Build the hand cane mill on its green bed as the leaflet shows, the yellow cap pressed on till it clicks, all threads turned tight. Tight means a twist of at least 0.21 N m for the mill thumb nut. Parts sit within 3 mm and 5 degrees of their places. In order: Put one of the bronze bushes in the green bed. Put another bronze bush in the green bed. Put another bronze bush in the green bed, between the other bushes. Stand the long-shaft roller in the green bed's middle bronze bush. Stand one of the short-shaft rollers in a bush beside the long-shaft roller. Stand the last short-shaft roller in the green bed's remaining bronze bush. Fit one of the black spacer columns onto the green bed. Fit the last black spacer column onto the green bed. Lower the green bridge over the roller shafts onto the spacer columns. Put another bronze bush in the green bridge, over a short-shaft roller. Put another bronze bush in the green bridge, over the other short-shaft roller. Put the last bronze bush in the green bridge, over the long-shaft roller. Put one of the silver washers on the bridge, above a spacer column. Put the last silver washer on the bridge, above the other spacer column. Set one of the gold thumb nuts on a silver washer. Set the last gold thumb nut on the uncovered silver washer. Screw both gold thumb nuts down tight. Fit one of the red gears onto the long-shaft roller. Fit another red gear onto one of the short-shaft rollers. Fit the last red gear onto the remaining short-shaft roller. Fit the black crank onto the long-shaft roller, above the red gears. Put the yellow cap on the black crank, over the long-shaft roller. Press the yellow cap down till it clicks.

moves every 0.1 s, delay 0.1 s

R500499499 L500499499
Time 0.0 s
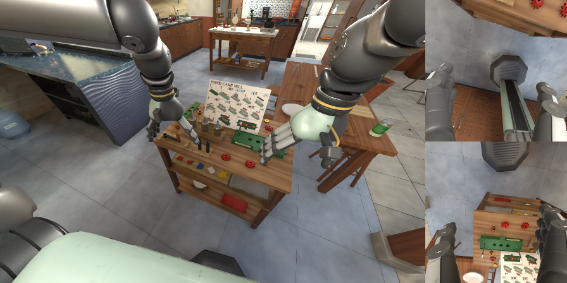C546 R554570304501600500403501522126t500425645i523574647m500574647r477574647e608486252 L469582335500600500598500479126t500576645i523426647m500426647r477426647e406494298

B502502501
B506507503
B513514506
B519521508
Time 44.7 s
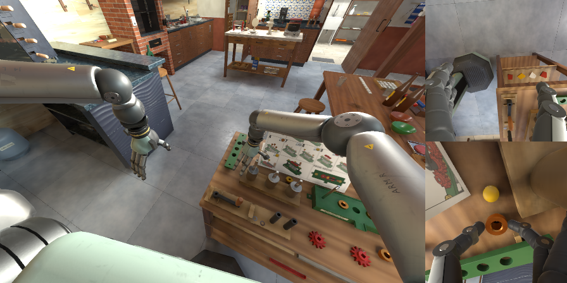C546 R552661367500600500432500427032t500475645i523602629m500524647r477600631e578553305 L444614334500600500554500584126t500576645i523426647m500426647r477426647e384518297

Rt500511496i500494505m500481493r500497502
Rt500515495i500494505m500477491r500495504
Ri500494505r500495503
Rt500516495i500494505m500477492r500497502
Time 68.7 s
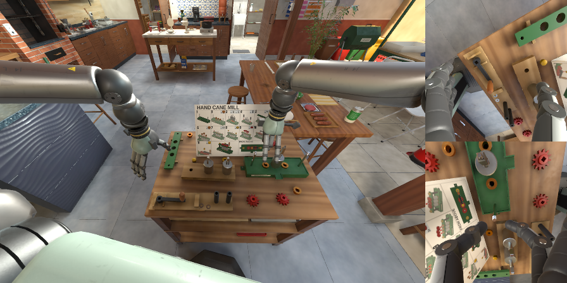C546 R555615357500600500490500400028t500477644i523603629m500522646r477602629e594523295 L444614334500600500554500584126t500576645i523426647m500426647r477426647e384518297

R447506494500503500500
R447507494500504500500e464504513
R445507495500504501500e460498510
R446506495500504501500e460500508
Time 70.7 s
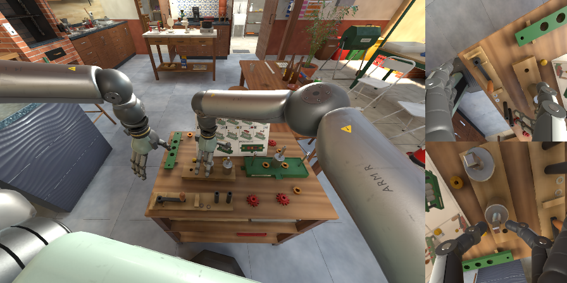C546 R498635353501600500473500404028t500477644i523603629m500522646r477602629e550537305 L444614334500600500554500584126t500576645i523426647m500426647r477426647e385518297

R501509498
hold
R501500499
Rt500501500m500499500
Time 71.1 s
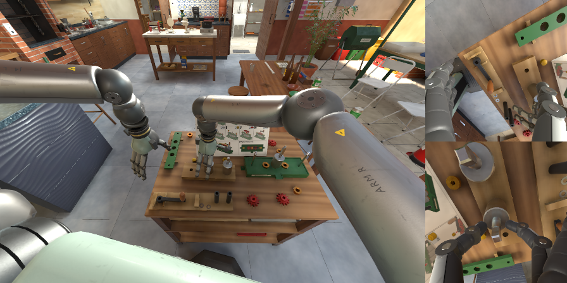C546 R498638353501600500473500404028t500477644i523603629m500522646r477602629e550540306 L444614334500600500554500584126t500576645i523426647m500426647r477426647e385518298

Rt500504500m500495500
Rt500508500m500492500
Rt500510500m500490500
Rt500509497i500498502m500485495r500498502
Rt500522489i500496504m500466480r500494505
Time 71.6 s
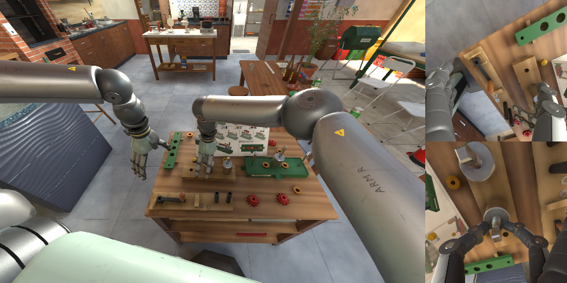C546 R498638353501600500473500404013t500484645i523603629m500515647r477602629e550540306 L444614334500600500554500584126t500576645i523426647m500426647r477426647e385518298

Rt500534478i500494505m500452460
Rt500536475i500493505m500450455r500494505
Rt500536475i500494505m500449455r500494505
Ri500493505r500493505
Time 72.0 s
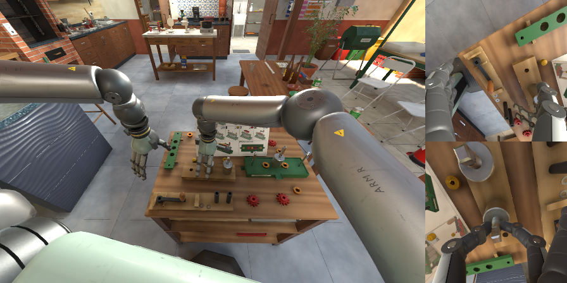C546 R498638353501600500473500404008t500487643i523595635m500513645r477596635e550540306 L444614334500600500554500584126t500576645i523426647m500426647r477426647e385518297

Ri500493504r500493505
Ri500494504
Ri500493504r500495503
Ri500493504
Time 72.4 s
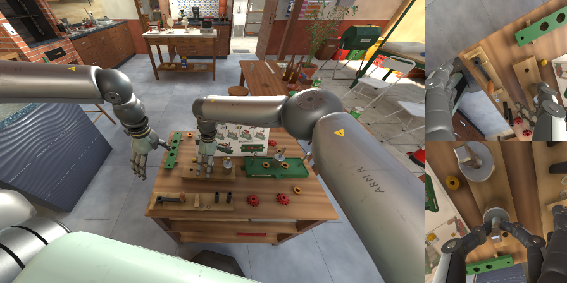C546 R498638353501600500473500404008t500487643i523588640m500513645r477589640e550540306 L444614334500600500554500584126t500576645i523426647m500426647r477426647e385518297

hold
R502497499i500496502r500497502
R502496499i500497502r500497502
hold
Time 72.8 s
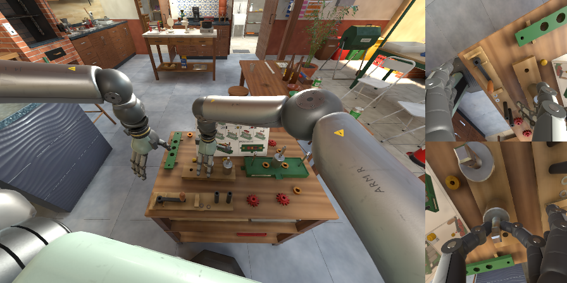C546 R499638353501600500473500404008t500487643i523581644m500513645r477585642e550540306 L444614334500600500554500584126t500576645i523426647m500426647r477426647e385518297

Rr500499500
Ri500500499r500501499
Ri500501499r500500499
R501489498i500500499r500498501
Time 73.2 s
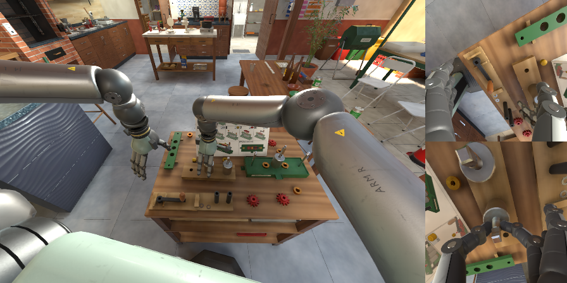C546 R499638353501600500473500404008t500487643i523580645m500513645r477583643e550540306 L444614334500600500554500584126t500576645i523426647m500426647r477426647e385518297

R502475496i500498501r500496502
R507469487501499501500
R515475469501497501500
R527486458500495500500
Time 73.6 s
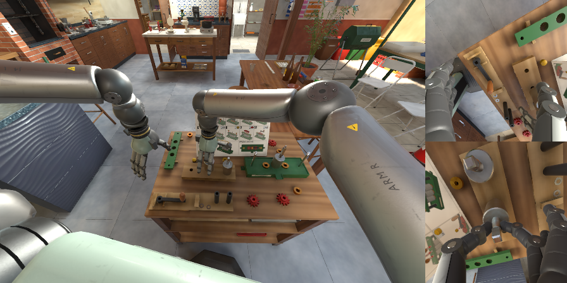C546 R501630349500600501474501403008t500487643i523578645m500513645r477580644e560533305 L444614334500600500554500584126t500576645i523426647m500426647r477426647e385518297

R536492461499495500500e546488495
R544493471500495500500e545491493
R549494481500494500500e545492490
R551495491500495500500e541493488
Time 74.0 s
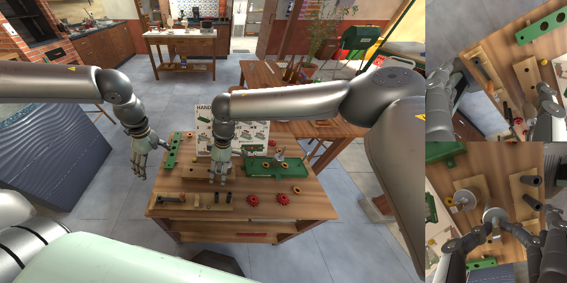C546 R514628336500600501481501402008t500487643i523578645m500513645r477580645e575530303 L444614334500600500554500584126t500576645i523426647m500426647r477426647e384518297

R553494499500495500500e539493486
R553493505500494500500e535494485
R553493510500494500500e530495485
R552493513500495499500e526496486
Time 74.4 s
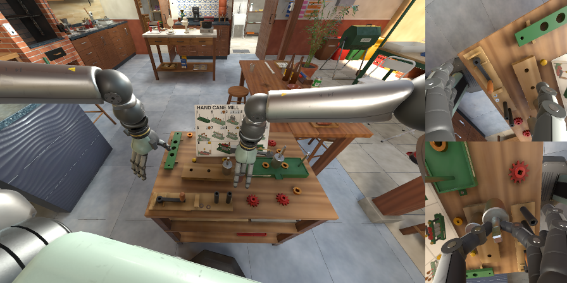C546 R539627335500600501491500400008t500487643i523578645m500513645r477580645e597526295 L444614334500600500554500584126t500576645i523426647m500426647r477426647e384519297

R551493516500495499500e522496487
R550494517500495500500e517497489
R549493519500495500500e513497491
R545493519500495499500e508498494
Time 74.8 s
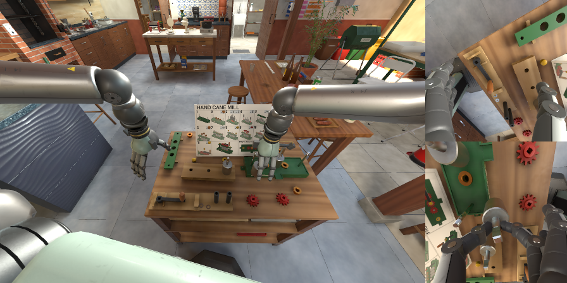C546 R561626343500600500498500400008t500487643i523578645m500513645r477580645e606525290 L444614334500600500554500584126t500576645i523426647m500426647r477426647e384518297

R536494515501496499500e504499497
R524495509e501499499
R510494504500499500500e499500501
R501495499e497500502
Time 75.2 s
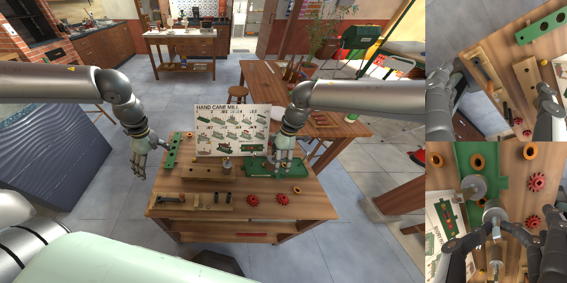C546 R574625349501600500503500400008t500487643i523578645m500513645r477580645e607525288 L444614334500600500554500584126t500576645i523426647m500426647r477426647e384518297

Re497499502
hold
R500496505
R500498517498500501500
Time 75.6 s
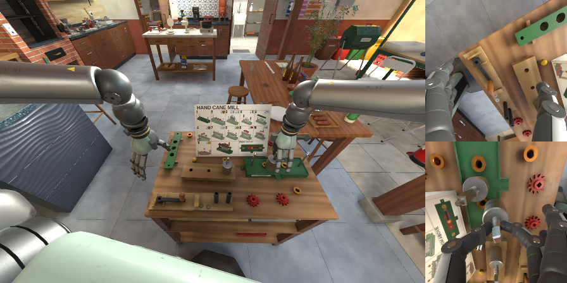C546 R574625349501600499503499400008t500487643i523578645m500513645r477580645e607525289 L444614334500600500554500584126t500576645i523426647m500426647r477426647e384519297

R499499523497499502500
R498499520
R499499512m500449454r500499500
R500503503500500500500
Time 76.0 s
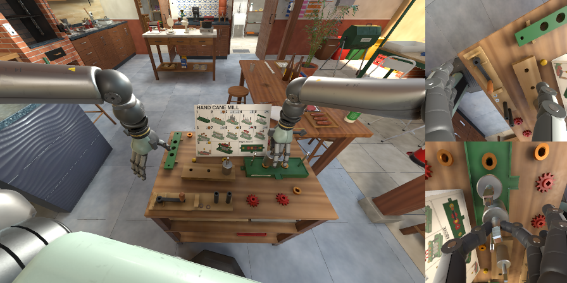C546 R574627358499600496504496400008t500487643i523578645m500513645r477580645e599528294 L444614334500600500554500584126t500576645i523426647m500426647r477426647e384518297

R501507499
R501509499
R500509499
R500510498
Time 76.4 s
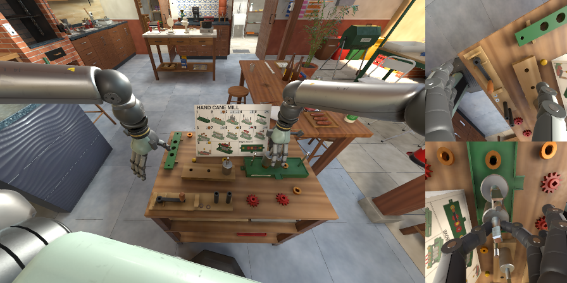C546 R574631359499600496504496400008t500487643i523578645m500513645r477579645e598532296 L444614334500600500554500584126t500576645i523426647m500426647r477426647e384519297

R500506499
R501501498
hold
hold
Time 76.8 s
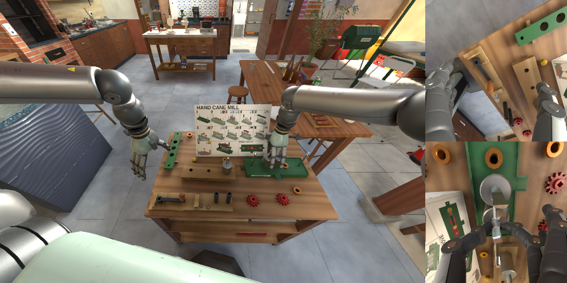C546 R574635359499600496504496400008t500487643i523578645m500513645r477579645e598533296 L444614334500600500554500584126t500576645i523426647m500426647r477426647e384519297

hold
R500500499t500521489m500466479r500499500
Rt500502499m500496499r500499500
Rt500499500m500500501r500501500
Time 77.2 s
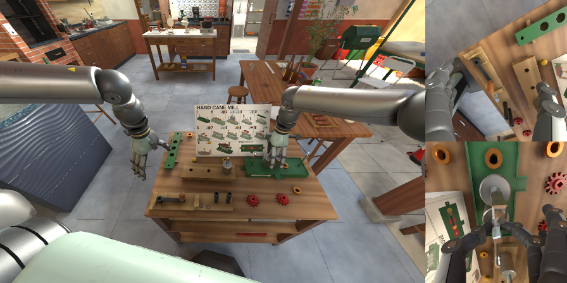C546 R574635360499600496504496400009t500487643i523578645m500513645r477578645e598533296 L444614334500600500554500584126t500576645i523426647m500426647r477426647e384519297

Rm500501500r500501500
Rt500500499
Rm500500499
Rt500499499m500502499
Rt500499500
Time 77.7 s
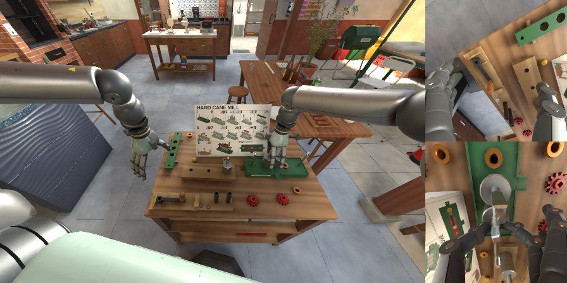C546 R574635360499600496504496400014t500483643i523578645m500515646r477579645e598533297 L444614334500600500554500584126t500576645i523426647m500426647r477426647e384519297

Rt500499500m500502500
hold
R501493498
R501479498
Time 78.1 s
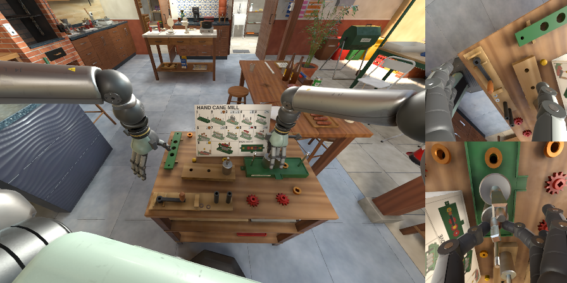C546 R574635360499600496504496400017t500482643i523578645m500517645r477579645e598533297 L444614334500600500554500584126t500576645i523426647m500426647r477426647e384519297

R495468498501501500500t500497500i500507496m500503500r500507497
R483466496502503500500t500495501i500514492m500504501r500514492
R470474493502505499500i500516491m500504501r500514492e490484499
R459488492503506499500t500497502i500516490r500512492
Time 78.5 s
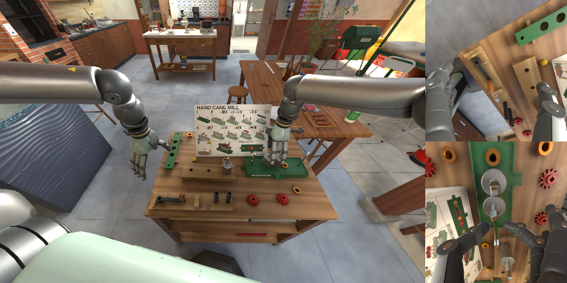C546 R569622359499600498501498400022t500479643i523587640m500520646r477588640e597525295 L444614334500600500554500584126t500576645i523426647m500426647r477426647e384519297

R453499492503507499500t500498501i500511492r500510492
R452504492501507500500m500501500r500507494
R451504492500507500500i500504496r500506495
R451503492500507500500
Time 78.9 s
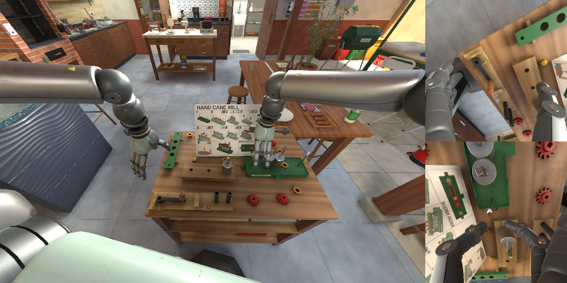C546 R549622356500600501491501400027t500477645i523600631m500521646r477600632e589526298 L444614334500600500554500584126t500576645i523426647m500426647r477426647e384518297

R452503491500507501500i500503497
R453503491500508501500i500502498
R460506492500507500500
R472510494500504500500
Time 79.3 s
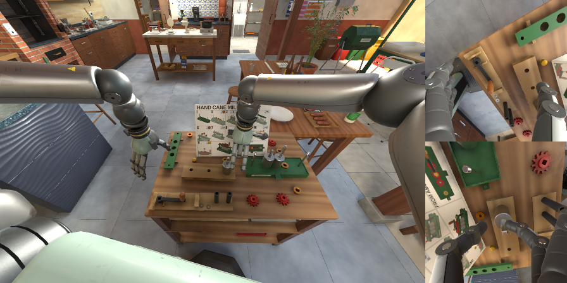C546 R528623353500600501479501402027t500477645i523599633m500522646r477603629e577529303 L444614334500600500554500584126t500576645i523426647m500426647r477426647e384518298

R485510497500502501500e486506504
R495505498i500503498
hold
Ri500504496
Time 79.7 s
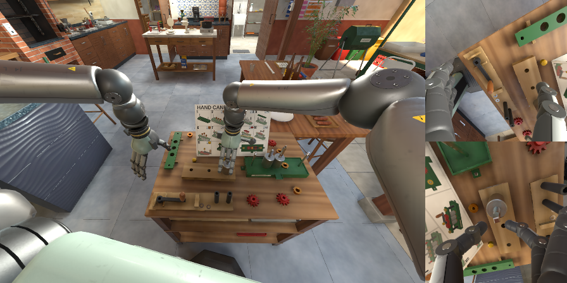C546 R522627352500600501476501403027t500477645i523599632m500522646r477602629e574531304 L444614334500600500554500584126t500576645i523426647m500426647r477426647e385518297

Ri500503497
hold
hold
R501501499
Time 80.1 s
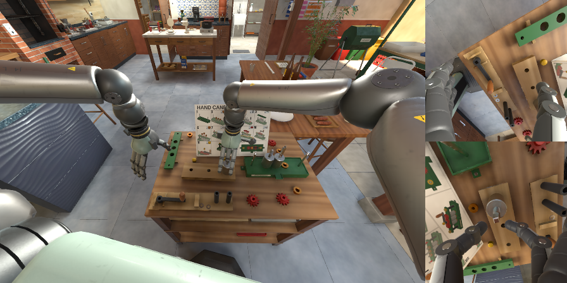C546 R522627352500600501477501403027t500477645i523602629m500522646r477602629e574531304 L444614334500600500554500584126t500576645i523426647m500426647r477426647e384518298

hold
hold
hold
R501512498500502500500
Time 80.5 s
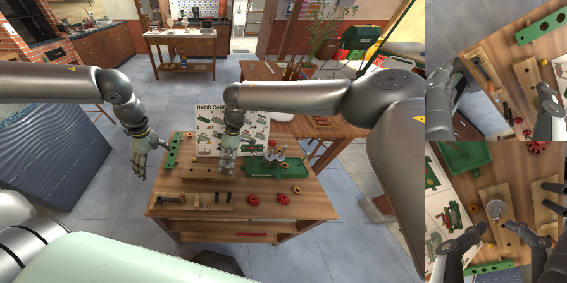C546 R522627352500600501477501403027t500477645i523602629m500522646r477602629e574531304 L444614334500600500554500584126t500576645i523426647m500426647r477426647e384518297

R501525498499504500500
R501526498
R501519499500501500500
R501510499
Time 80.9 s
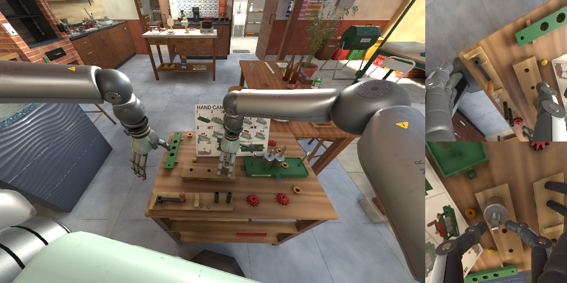C546 R522636352500600500473500404027t500477645i523602629m500522646r477602629e573537305 L444614334500600500554500584126t500576645i523426647m500426647r477426647e384518297

R501502498
hold
Rt500501500m500499500
Rt500504500m500495500
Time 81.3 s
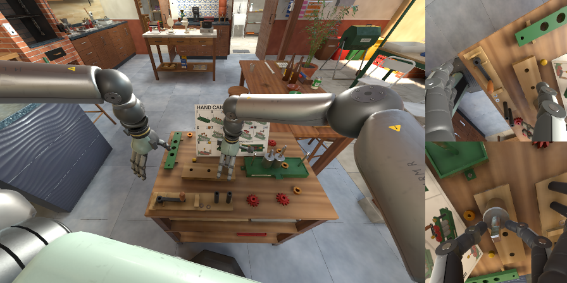C546 R522638352500600500473500404027t500477645i523602629m500522646r477602629e573538305 L444614334500600500554500584126t500576645i523426647m500426647r477426647e384518298

Rt500508500m500492500
Rt500510500m500490500
Rt500510497i500498502m500485494r500499501
Rt500523488i500495504m500465479r500496503
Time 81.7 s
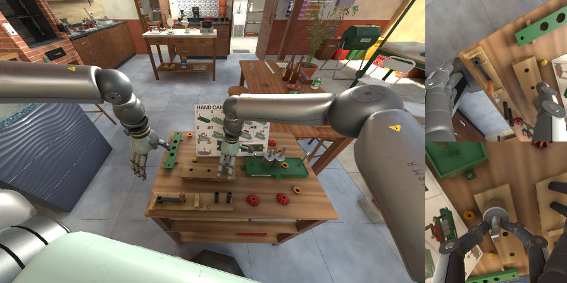C546 R522638352500600500473500404013t500484645i523602629m500514647r477602629e573538305 L444614334500600500554500584126t500576645i523426647m500426647r477426647e384518297

Rt500534477i500494505m500452460r500494505
Rt500535477i500494505m500451459r500494505
Rt500536475i500494505m500450456r500494505
R501498498t500536475i500493505m500449455r500494505
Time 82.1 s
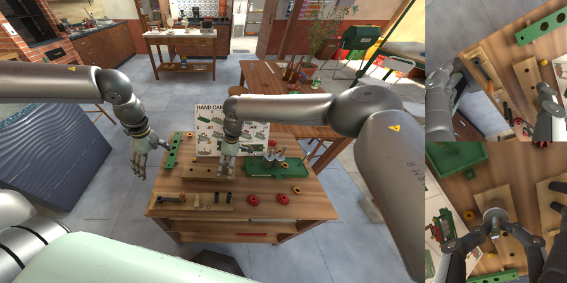C546 R522638352500600500473500404008t500486643i523596634m500512645r477597634e573538305 L444614334500600500554500584126t500576645i523426647m500426647r477426647e384518297

Ri500493505r500493505
R501496498i500493504
R501483498i500493504
R504471498i500493504r500497502
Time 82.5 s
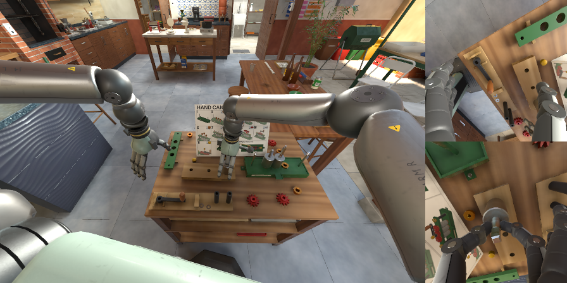C546 R522638351500600500473500404008t500486643i523589640m500512645r477590639e573538305 L444614334500600500554500584126t500576645i523426647m500426647r477426647e384518297

R520471494501498500500i500493503
R539476488501496500500
R549483485500495500500i500496502
R551486486500495500500e539488484
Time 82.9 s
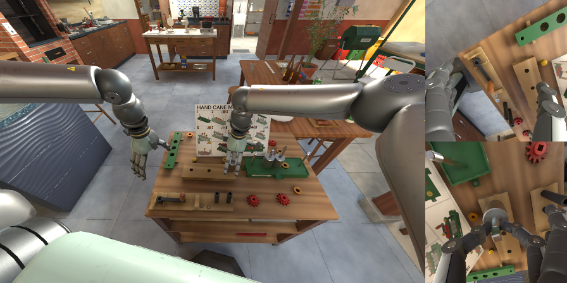C546 R533628348500600500477501403008t500486643i523580644m500512645r477587641e588530300 L444614334500600500554500584126t500576645i523426647m500426647r477426647e385518297

R548490487500494500500e535490483
R548490488500494500500e535491481
R548490489500495500500e533493480
R549490491500495500500e529493480
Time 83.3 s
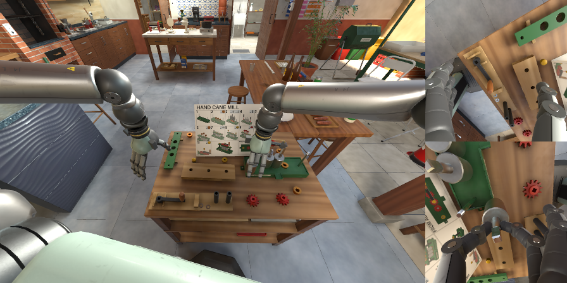C546 R554625343500600500485500401008t500486643i523579645m500512645r477587641e604526291 L444614334500600500554500584126t500576645i523426647m500426647r477426647e384518297

R550491492500495499500e527495480
R550491494500495499500e525496480
R550492497500495500500e521496481
R550493501500495500500e517496483
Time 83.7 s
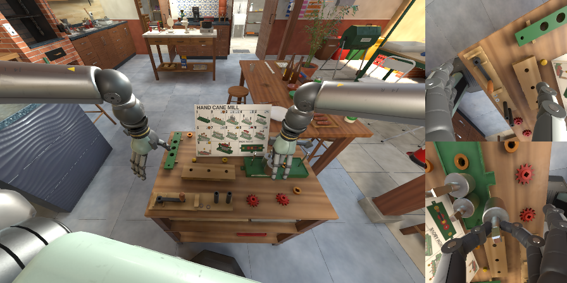C546 R575623341500600500493500400008t500486643i523579645m500512645r477587641e615525282 L444614334500600500554500584126t500576645i523426647m500426647r477426647e384519297

R548496507500495499500e510500491
R545499513500495499500e504503498
R533503515500496499500e497505505
R521506513500497499500e493506509
